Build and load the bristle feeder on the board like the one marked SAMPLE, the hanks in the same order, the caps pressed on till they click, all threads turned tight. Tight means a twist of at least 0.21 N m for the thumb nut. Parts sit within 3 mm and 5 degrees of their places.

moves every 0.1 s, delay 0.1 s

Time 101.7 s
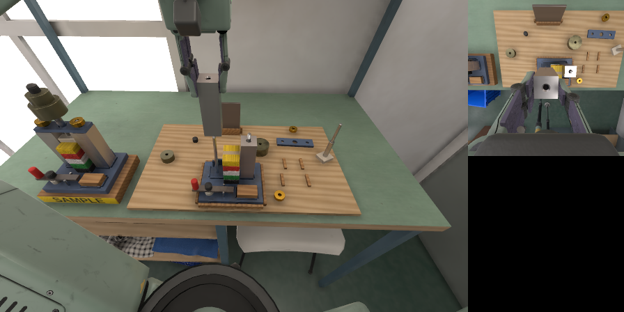C546 R490540331500598517600500497037e429523269 E483547

R500503500
R500506501
R500507501
R500509500
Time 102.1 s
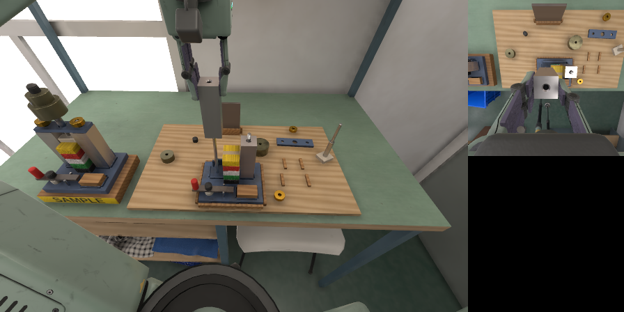C546 R490543331500598518600500497037e428524269 E483547

R500516499
R499524500
R500530500500500500500e491511497
R500532500e491511496
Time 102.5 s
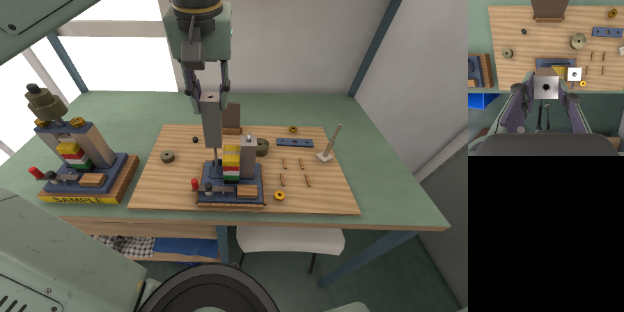C546 R490553331500598518600500497037e424528269 E483547

R500533499
R500534499
R500531500
R500529500
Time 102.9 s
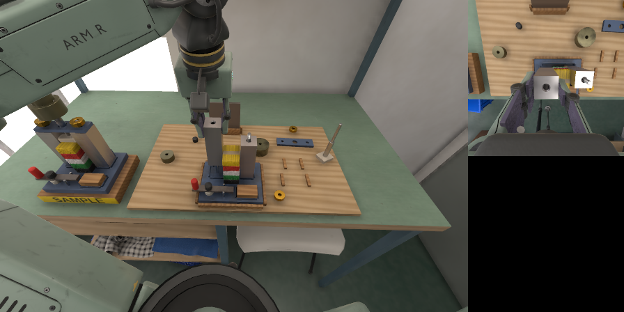C546 R490568331500598518600501497037e421534268 E483547

R500523499e495508498
R500514499e497503497
R500508500
R500507500
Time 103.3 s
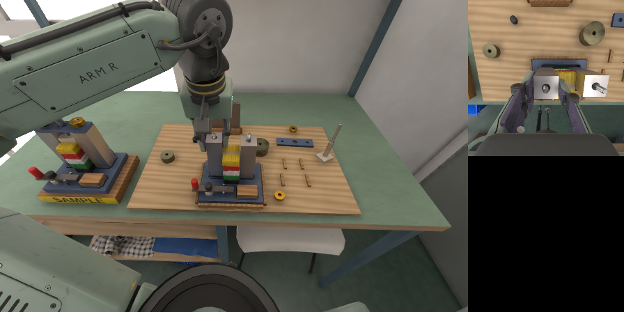C546 R490576331500598518600500497037e419537268 E483547

hold
hold
R500501500500500500510
R500501500500500500506
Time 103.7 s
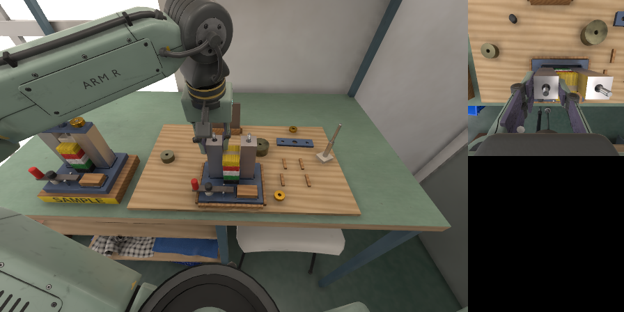C546 R490577331500598518600500497037e419538268 E483547

hold
hold
hold
hold
R500495500
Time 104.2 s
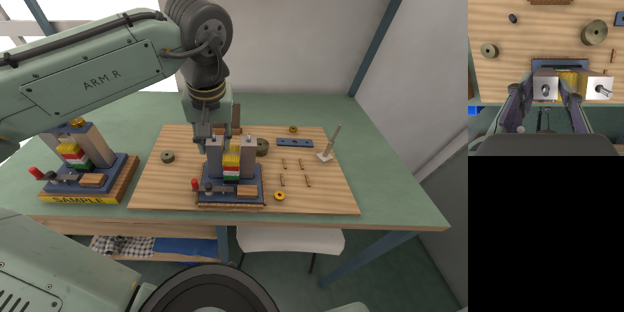C546 R490577331500598518600500497043e419538268 E483547

R500489500
R500484500
R500481501500501500500
R501478505499508500500
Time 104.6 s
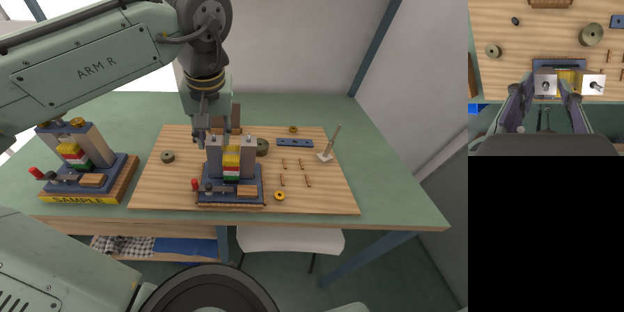C546 R490571331500598518600500497043e420536269 E483547

R503476512498517501500e507498516
R505483523497524501500e509503527
R507491532497530501483e512509538
R506503537497534501500e512516541
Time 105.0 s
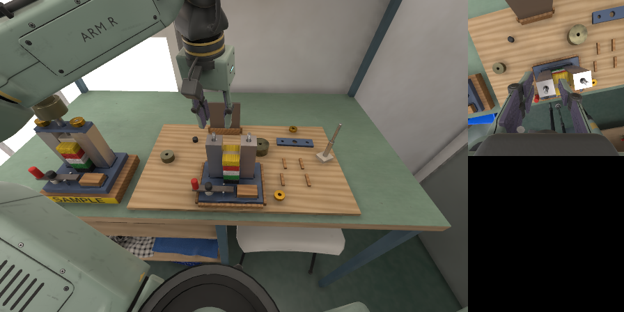C546 R492563340505599513593500464043e424537280 E483547

R506513537497536502500e513520541
R504519535497537503500e513521537
R503520535497538504500e515517533
R502516537498538504500e519504526
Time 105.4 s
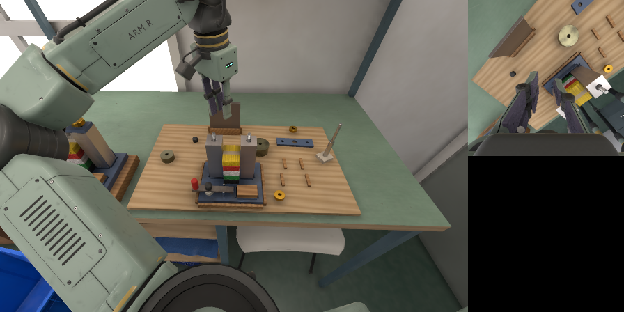C546 R493570356506600504560500420026e430545296 E483547

R501510540499537504500e522499525
R500504540500534504500e524502526
R499502538500530503500e524504525
R499502532500524503500e521503520
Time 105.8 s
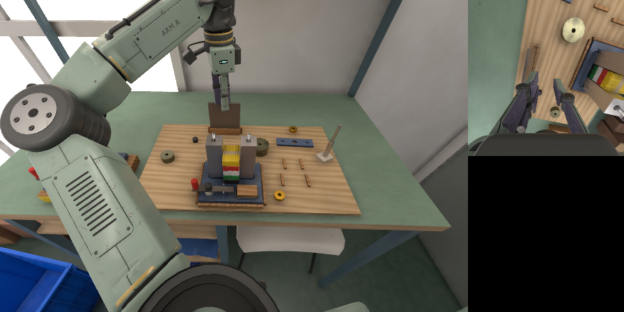C546 R494573373502600499513499401026e440546308 E483547

R499501524501516502500e515501513
R499501513502508501500
hold
R500500501501500501500
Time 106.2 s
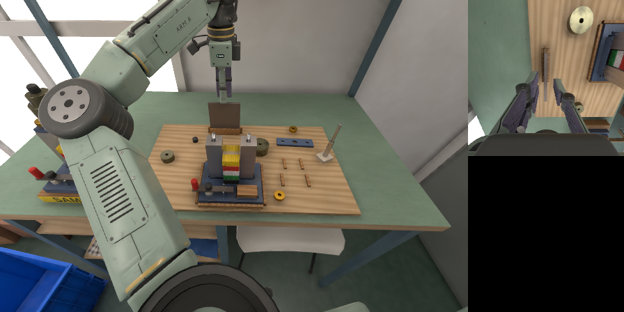C546 R493573379500600500497500400026e444547312 E483547

hold
hold
R499511500e496499496
R499521500e493498493
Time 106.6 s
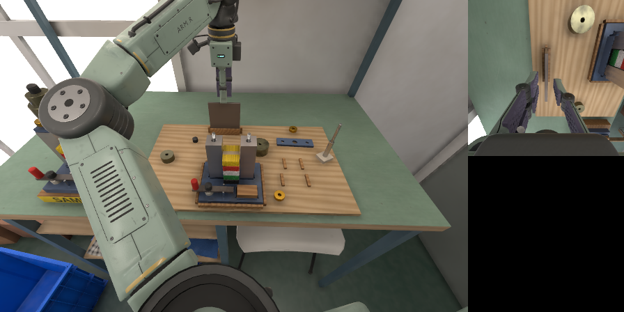C546 R493575379499600500498500400026e444546311 E483547

R499522500e493502495
R500516500e495505498
R500509500
R500503500
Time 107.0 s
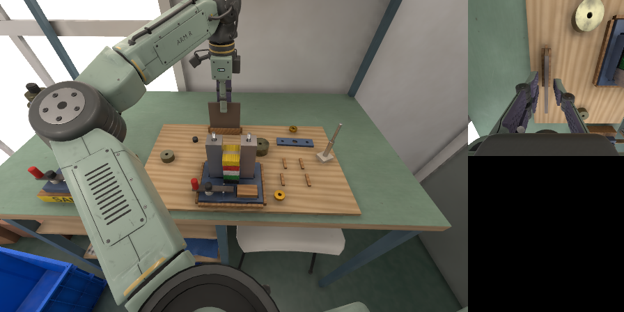C546 R493582379499600500498500400026e442547310 E483547

hold
R500500500500500500474
hold
hold
hold
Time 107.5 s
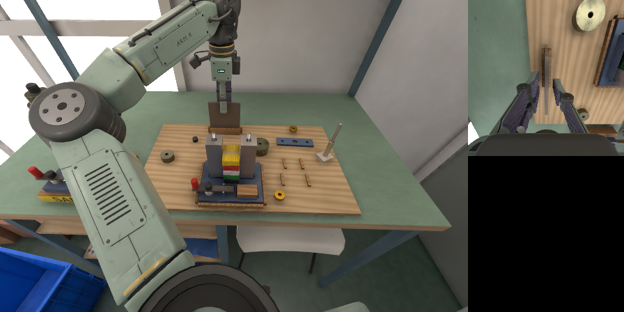C546 R493582379500600500498500400017e442547310 E483547

hold
hold
hold
hold
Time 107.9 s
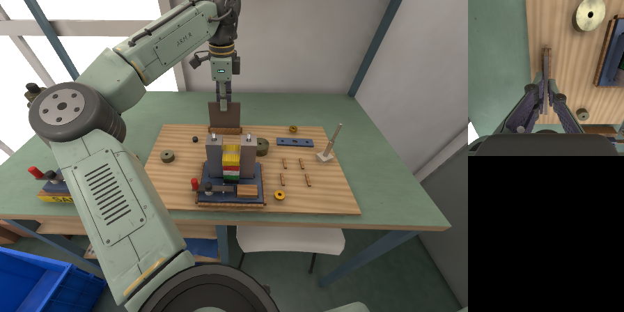C546 R493582379500600500498500400006e442547310 E483547

hold
hold
R500494500
R500488500
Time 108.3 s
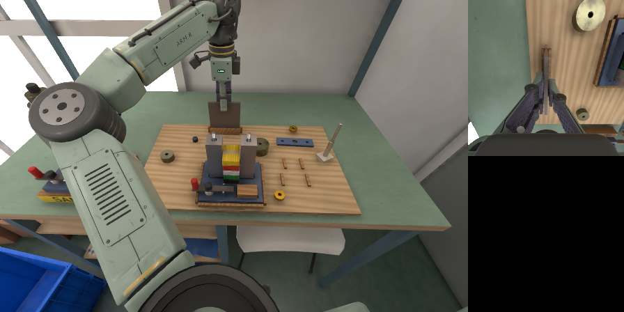C546 R493582379500600500498500400006e442547310 E483547

R501481500
R501478498
R501479493
R501484485e495491492
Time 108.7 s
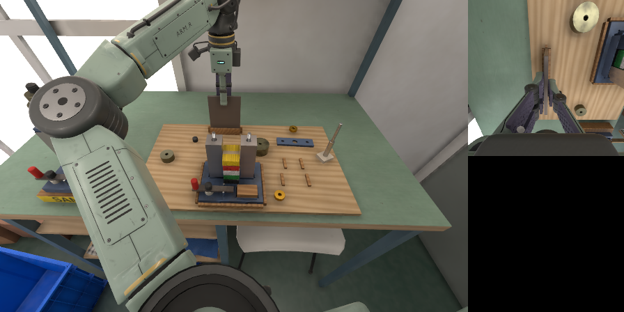C546 R493575379499600500498500400006e444544309 E483547

R503491472e486493485
R506497459e480497480
R508499451e479498478
R509497448e481497478
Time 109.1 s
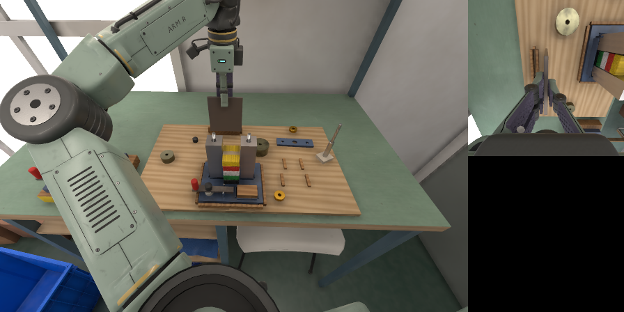C546 R495572365499600501498501400006e436542302 E483547

R509494448e483495478
R508493453e486495480
R506493462e490495484
R504495474e494497489
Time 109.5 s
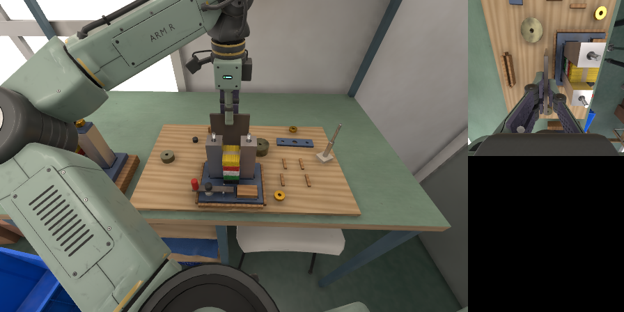C546 R499571344499600501498501400006e430540293 E483547

R502496487e497498494
R501497496e499499498
hold
hold
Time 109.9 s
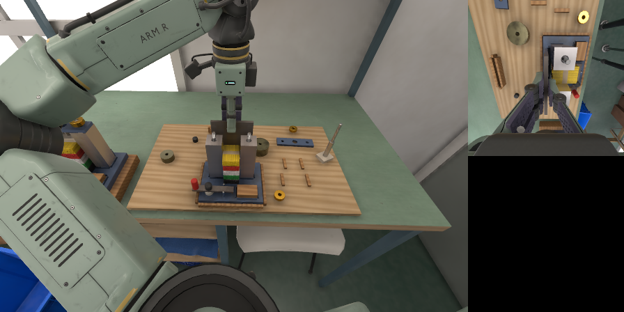C546 R500570339500600500498500400006e429539292 E483547

R500499496
R500501493
R500503494501500500500
R500505497
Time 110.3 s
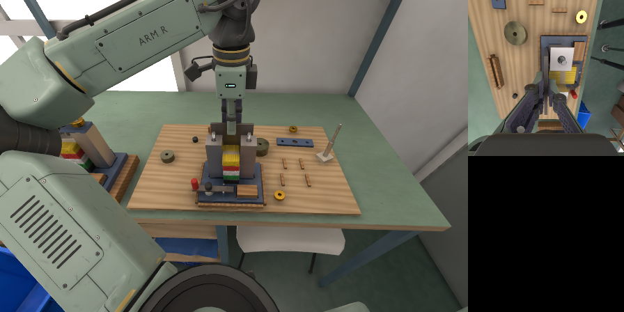C546 R500571337499600501498501400006e428540291 E483547

R500508499
R500510500
R500511499
R500510499e497504499
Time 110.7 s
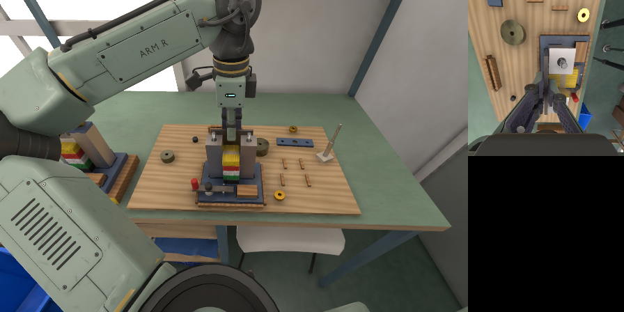C546 R500576337500600501498501400006e427543291 E483547

R500506500e498501498
Re499500499
hold
hold
R500500500500500500510
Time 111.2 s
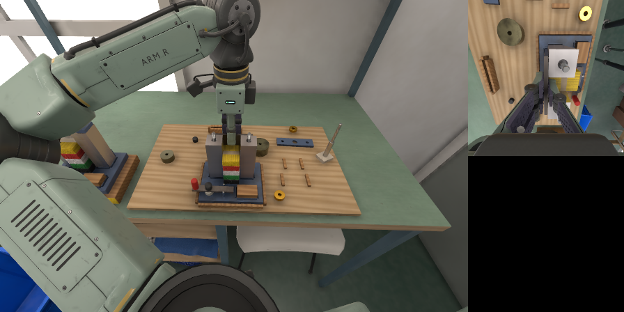C546 R500578337500600501498501400006e427543290 E483547

hold
hold
hold
hold
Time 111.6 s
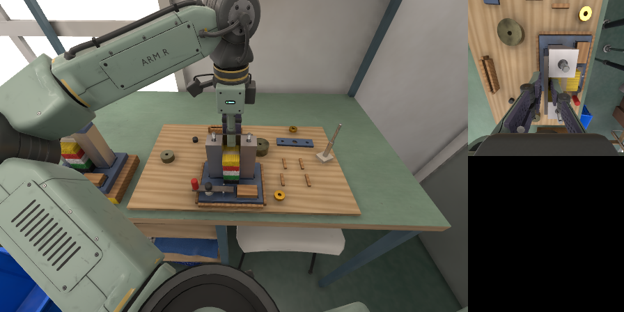C546 R500578337500600501498501400016e427543291 E483547

hold
hold
R500496500
R500490500
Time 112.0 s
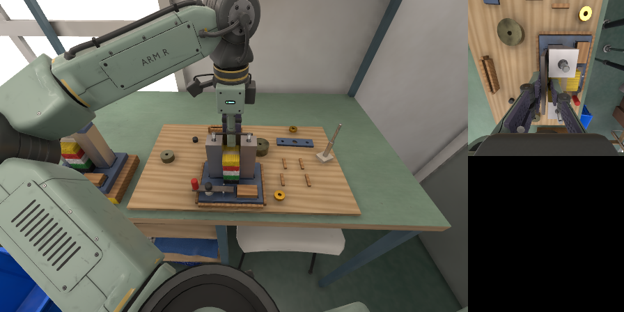C546 R500578337500600501498501400016e427543291 E483547

R501486500
R501483500
R505478500e508486501
R511475501500500500512e513482504
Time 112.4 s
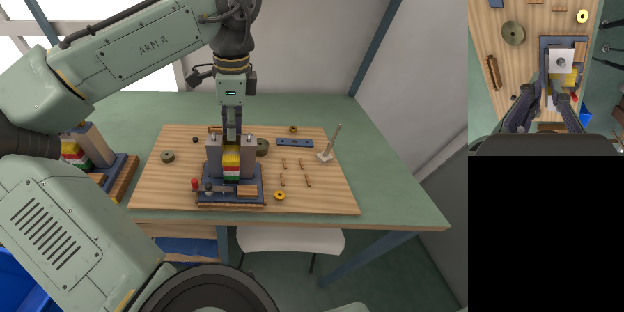C546 R500571337500600501498501400016e429539291 E483547

R523478503e520482511
R535485505e527483518
R546492507500502500500e532485523
R550498507500504500500e535488526
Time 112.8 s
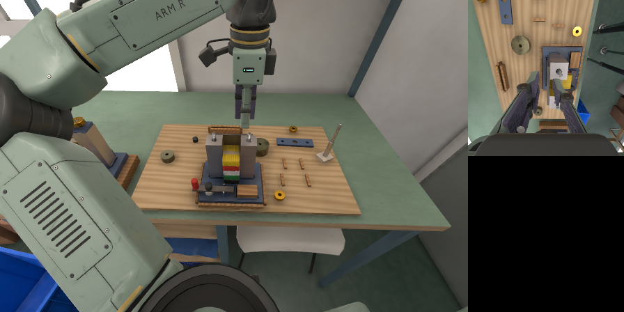C546 R512562338500600501497501400028e440532298 E483547

R551502507500508499500e537500533
R552505508500511499500e539511538
R552508508500512499500e541510533
R552508508500513500500e543504526
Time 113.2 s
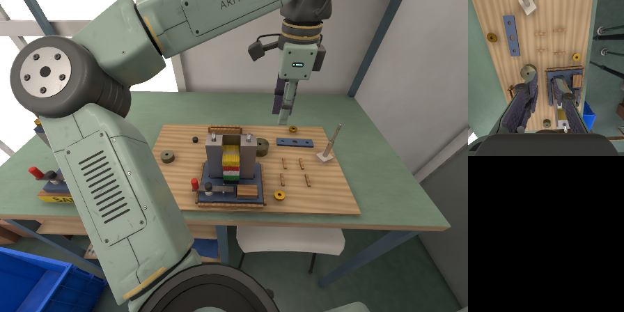C546 R534564342500600500484500401028e457533313 E483547

R552508507500513500500e544502522
R551509508500512499500e543504519
R549510510501512499500e543506517
R544509512501510499500e540506513
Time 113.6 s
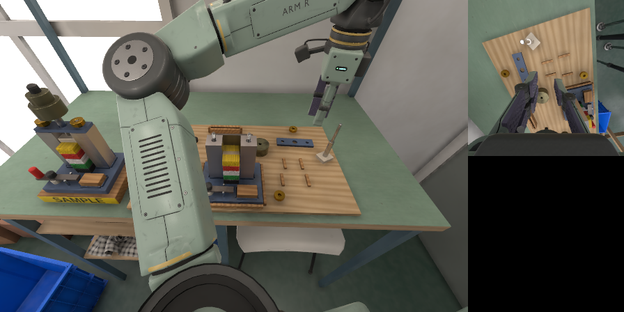C546 R557567345500600499466499406028e477535322 E483547

R534507510500507499500e531505508
R523505507500505499500
R511503504
hold
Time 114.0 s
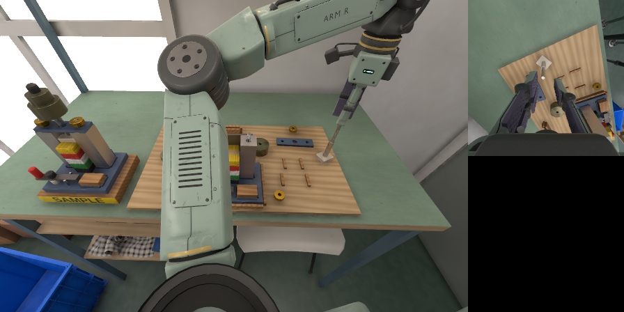C546 R570570349500600499457499410028e488536324 E483547

hold
hold
R496497490500495500500
R493495478500489500500
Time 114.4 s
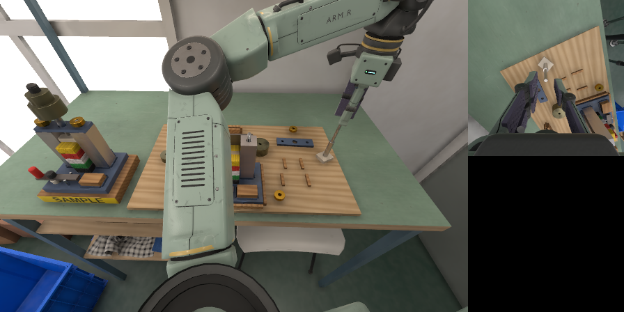C546 R570570349500600499458500409028e487536324 E483547

R493493467500482500500e487493495
R496493462500478500500e490496496
R502497467500479500500e497496497
R508502478499482500500e506500501
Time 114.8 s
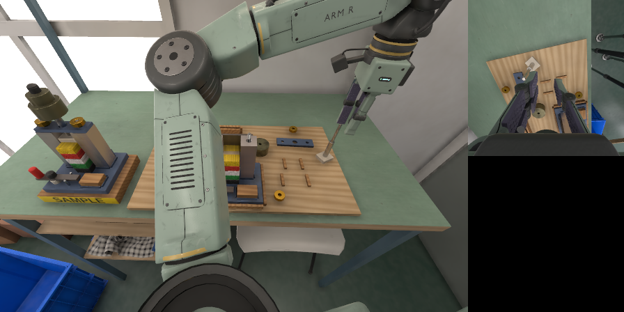C546 R568567334501600501484501401028e482533322 E483547

R515506489499484500500e514507506
R517509501500485500500e517507506
R514508513500483500500
R508504524500481500500
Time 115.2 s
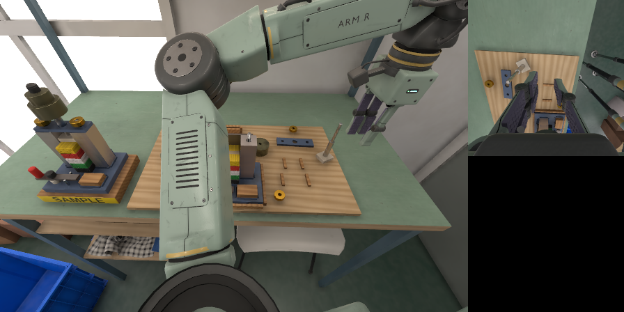C546 R574570331500600500509500400028e488535324 E483547

R499500533500479500500
R492498536500478500500e498498499
R488498531500482500500e494497498
R488499521500488500500e493498498
